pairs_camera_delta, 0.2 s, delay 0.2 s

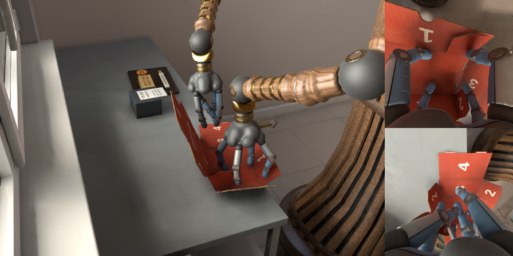R 59 -37 1482, 10 93 35, 80 14 -59, 0, tips 0 28 160, 32 5 189, -1 34 189, -32 4 189. L 175 139 1323, 7 92 39, 92 9 -38, 114, tips 0 66 179, 65 -1 179, 1 -67 179, -67 -1 179. Base. Camera 1675, 0 -83 -56

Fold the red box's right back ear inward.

R: position x=+11 y=+46 z=+11 rotation rx=+13.0 ry=-2.8 rz=+4.9 thumb thumb_x=+0 thumb_y=+1 thumb_z=+0 index index_x=+0 index_y=+0 index_z=+0 middle middle_x=+0 middle_y=-5 middle_z=-1 ring ring_x=+1 ring_y=+0 ring_z=+0 | L: position x=+1 y=+10 z=+4 rotation rx=-1.1 ry=+0.6 rz=-0.5 grip=+7 thumb thumb_x=+0 thumb_y=+2 thumb_z=+1 index index_x=+10 index_y=-5 index_z=+1 middle middle_x=+3 middle_y=-5 middle_z=+1 ring ring_x=-1 ring_y=-3 ring_z=+0 | base forward=+0 left=+0 turn_left=+0.0
